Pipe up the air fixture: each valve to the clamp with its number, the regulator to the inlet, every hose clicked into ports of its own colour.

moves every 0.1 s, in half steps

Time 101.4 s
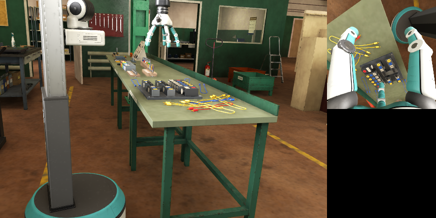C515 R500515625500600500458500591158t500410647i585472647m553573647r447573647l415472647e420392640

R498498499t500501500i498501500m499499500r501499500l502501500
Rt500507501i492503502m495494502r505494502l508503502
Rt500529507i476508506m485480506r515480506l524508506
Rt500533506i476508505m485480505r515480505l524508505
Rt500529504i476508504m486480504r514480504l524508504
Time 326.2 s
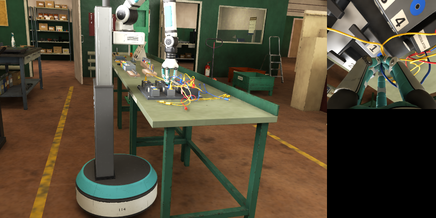C515 R515576689500600500521500402007t500488646i510497648m507509647r494509648l491497648e497414699

Rt500491500i506498501r496505501l494498501
Rt500490499i507498500m503506500r496506500l493499500
Rt500490499i506498500m504506500r497506500l497500500
R498502500t500489499i501500500r497506500l500500499
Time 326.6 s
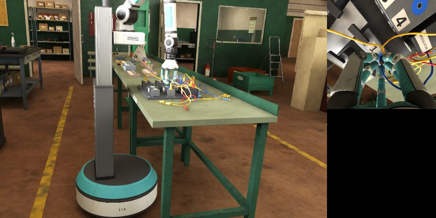C515 R515577689500600500521500402024t500475646i517495648m510513646r489516648l484495648e497415698

Rt500485501i499500500m504506501r496505500
Rt500489501i497500499m504506501r497503499l501500499
Rl500500499
hold
Ri500500499
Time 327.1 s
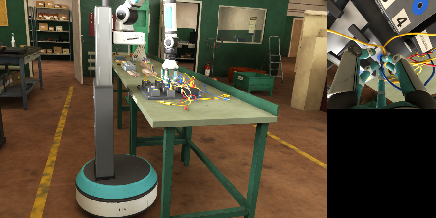C515 R515577689500600500521500402038t500463647i515495648m512517646r486519647l485495647e498415698

Rm502503500
Rr500500499
R500496498
R500474500
R500446502
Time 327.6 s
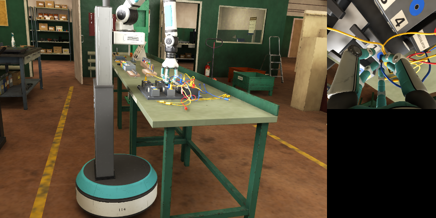C515 R515574689500600500521500402040t500463647i515495647m514518646r486519646l485495647e496413699

R503414512
R509398527
R527414560500502500500
R546444588502506500500
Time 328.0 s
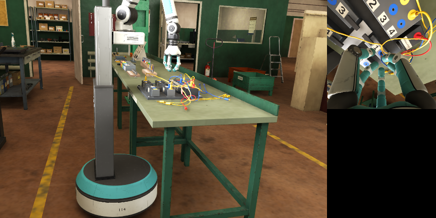C515 R519555698500600500520500402041t500463647i515495647m514519646r486519646l485495647e483400711

R558474605502506500500
R564492610504508500500
R564500612504508500500
R564502612504508500500
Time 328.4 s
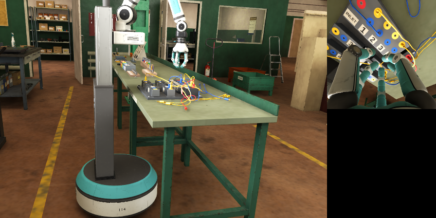C515 R533553722500600501514501401041t500463647i515495647m514519646r486519646l485495647e486399724

R561502614504510500500
R561500614506512499500
R562500612506510499500
R562500612504510500500
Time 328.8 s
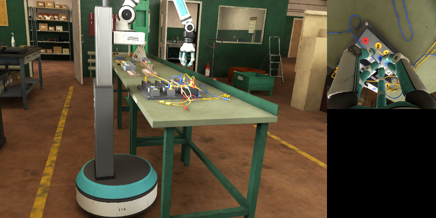C515 R547553746500600503506503400041t500463647i515495647m514519646r486519646l485495647e492403735

R564500612504510500500
R564500612506510499500
R562500610506510499500
R560500610504510498500
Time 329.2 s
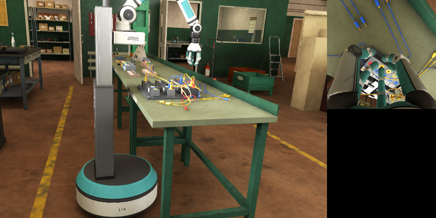C515 R561553771500600506499506400041t500463647i515495647m514519646r486519646l485495647e499410747

R562502610504508498500
R560506608504508500500
R555530599502506500500
R549558584502504498500
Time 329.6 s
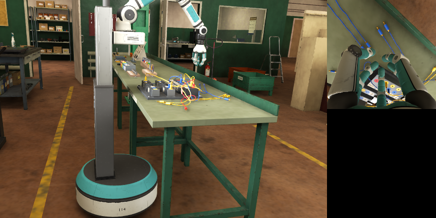C515 R574558795500600507494507400041t500463647i515495647m514519646r486519646l485495647e506422758

R532586554
R513598524
R504582504
R500552498
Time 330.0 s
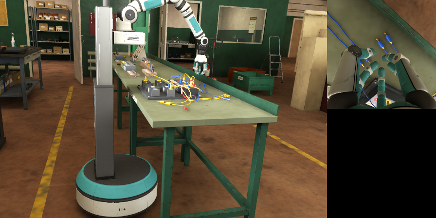C515 R577575800500600507493507401041t500463647i515495647m514519646r486519646l485495647e514438765

R498524496
R496506496
hold
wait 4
R498498496
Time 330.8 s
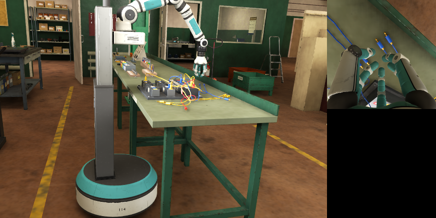C515 R577578800500600508493508401041t500463647i515495647m514519646r486519646l485495647e514441765

hold
hold
hold
R504520502500502500500
R507542507
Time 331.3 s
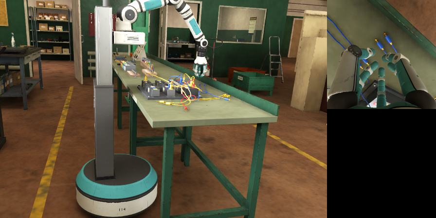C515 R578580800500600508492508401041t500463647i515495647m514519646r486519646l485495647e515442765

R509560511500502500500
R509564513
R503550506
R500530500
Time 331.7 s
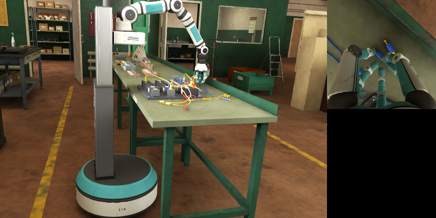C515 R580593803500600507492507401041t500463647i515495647m514519646r486519646l485495647e518454768

R498520498
R498516498
R498508498t500501500
Rt500502499
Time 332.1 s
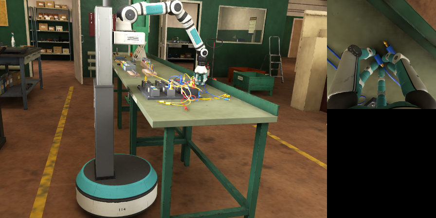C515 R580597803500600508492508401041t500463647i515495647m514519646r486519646l485495647e519457768

Rt500503499r500501501
Rt500503499
Rm500501501r499501501
Rr499502501
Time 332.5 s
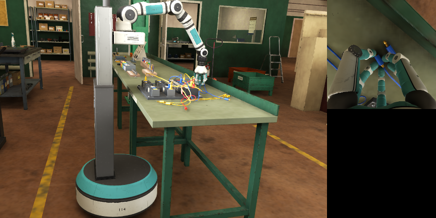C515 R580596803501600508492508401039t500465646i515495647m514520646r486519646l485495647e519457768

Rt500500501r498503502
Rt500498501r498504501
Rt500497501i497501500l503501500
Rt500496501i496502499r498505501l504501499
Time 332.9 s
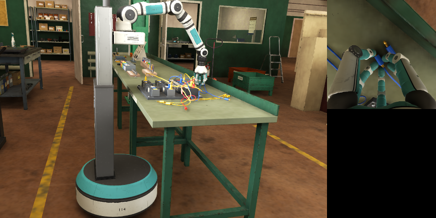C515 R580596803501600508492508401040t500465646i515495647m514520647r486520647l485495647e519457768

Rt500496501m501501501l505501499
Rt500497500i495502498l506502497
Rt500499500i494502498r499502502l506502497
Rt500501499r500499501
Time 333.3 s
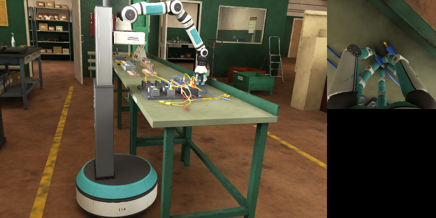C515 R580596803501600508492508401044t500461647i513497647m514520647r485521647l488497647e519457768

Rt500502500i495500498m502501501r500497501l505500498
hold
hold
hold
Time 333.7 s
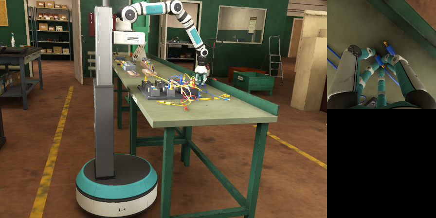C515 R580596803500600507492507401041t500463647i513497647m515520647r486519647l487497647e519457768

hold
R500484498496500500500t500501500m500500499r499502499
R500466498492500501500m499501499r499503499
R498460500490502501500m499500499r500502499
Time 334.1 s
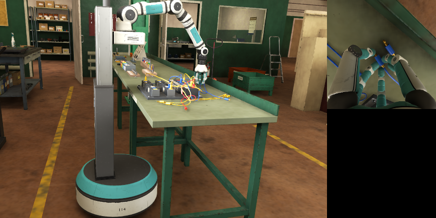C515 R580593803500600504492504400041t500463647i513497647m515520646r486520646l487497647e518455769

R496466498492502501500
R498478498496500500500
Rr500499501
hold
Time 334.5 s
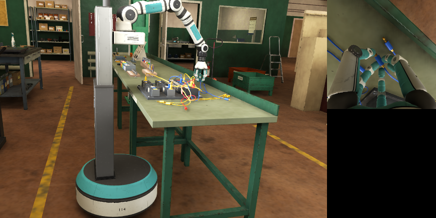C515 R580589803500600500491500400042t500463647i513497647m514520646r485520647l487497647e517452770

hold
Rt500510500m495493501r505493501
Rt500511503m495493500r505493500
Rt500511503m495493500r505493500
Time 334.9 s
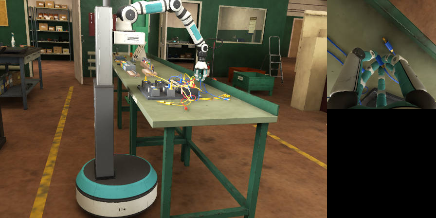C515 R580589803500600500491500400028t500471649i513497647m510515647r489515648l487497647e517452770

Rt500511502m495493500r505493500
Rt500512501m495493499r505493499
Rt500513500m496493499r505494499l505499498
Rt500516497m496493499r507491496
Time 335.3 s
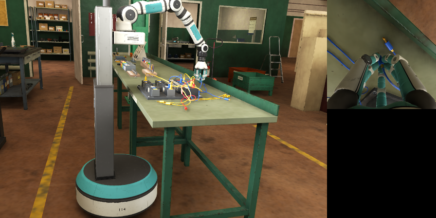C515 R580589803500600500491500400013t500482652i513496647m507510648r493510648l488496647e517452770

hold
Rt500510493m497495498r503496498
Rt500506494m495493496r504494496
Rt500504494m493491493r505492494
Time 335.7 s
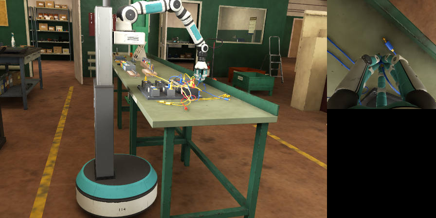C515 R580589803500600500491500400009t500484649i513496647m507509649r494509648l488496647e517452770

Rt500510491m492491493r506490493
R498492498t500517488m491490492r507488492
R498470498t500522486m491490491r508488491
R498442498t500526486m491489491r509487490
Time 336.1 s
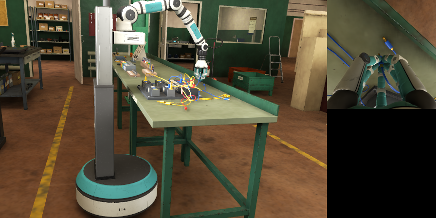C515 R580585803500600500491500400007t500486646i513496647m506508647r494508647l488496647e516450769

R495410489500494500500t500524490m490488490r510486490
R491390477500488500500t500521493m490486489r511484489
R477390451500474500500t500522491m489483487r511484489
R464408423500458502500
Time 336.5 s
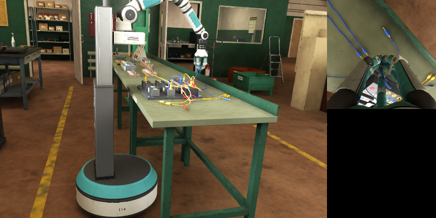C515 R576563796501600501506501400007t500488650i513496647m506509647r494509648l487496647e510432764

R455440398498446502500
R451468386498438502500
R449484383500434502500
R449490385500434500500
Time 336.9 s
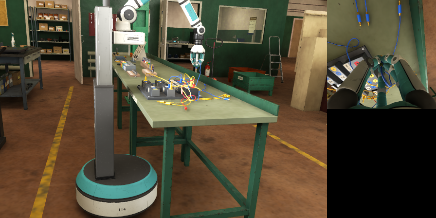C515 R566556772500600501550500414007t500488650i513496647m506509647r494509648l488496647e504417752

R449492385500434500500
R447492385498432502500
R447492381498434502500
R447492379498438500500
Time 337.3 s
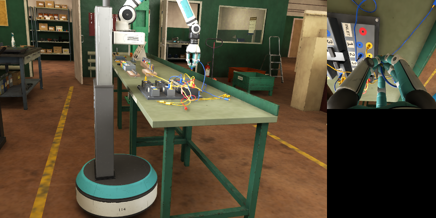C515 R556555750500600500582500443007t500488650i513496647m506509647r494509648l488496647e498409740

R447496379500446500500
R447504383500456500500
R455528400498474500500
R464552423498490502500
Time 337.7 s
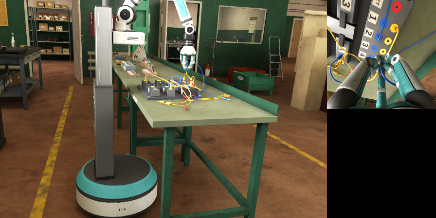C515 R544559723500600501596500472007t500488650i513496647m506509647r494509648l488496647e495405727

R479556455
R492544481
R498522496
hold
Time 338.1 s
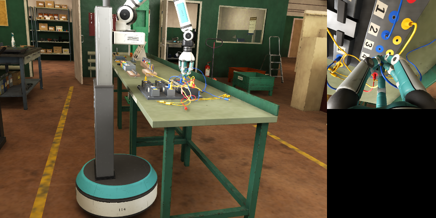C515 R543567719499600500596501473007t500488650i513496647m506509647r494509648l488496647e501411723

hold
hold
R498500500
hold
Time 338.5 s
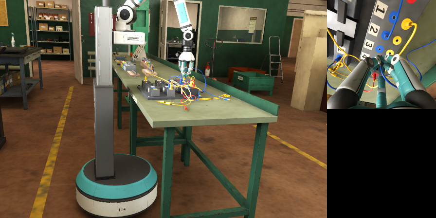C515 R543567719499600500596501473007t500488650i513496647m506509647r494509648l488496647e501411724

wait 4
R498498500
hold
hold
R483510508
R472522515
